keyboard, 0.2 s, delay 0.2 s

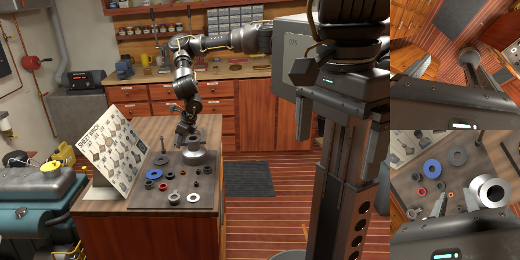R -116 619 1131, -35 93 15, 37 -1 93, 40. L 178 228 363, 0 100 0, -39 0 92, 110. Base. Camera 771, -4 44 89, 100 9 0

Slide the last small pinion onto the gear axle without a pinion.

R> f32 s6 q1
